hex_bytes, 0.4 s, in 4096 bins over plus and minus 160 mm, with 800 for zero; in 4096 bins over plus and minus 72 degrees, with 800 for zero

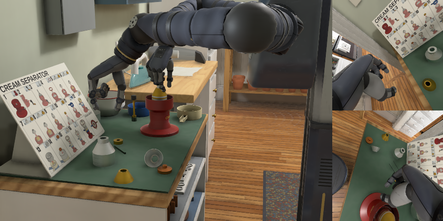R -1 309 1400, 15 95 26, -57 30 -77, 8, tips 15 30 125, 16 63 125, 7 44 74, -10 40 66, -21 39 60. L -153 274 1019, -1 100 -4, 98 0 -21, 26, tips 15 -19 124, 15 -76 126, 6 -43 74, -10 -40 66, -22 -39 60. Base. Camera 517, 0 27 96, 100 0 0

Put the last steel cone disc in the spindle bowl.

9EEC4188986A7A46E2EAA8008008008008008008008008008008008008008008007947E57D080683880BBC6800800800800800800800800800800800800800800800800800800
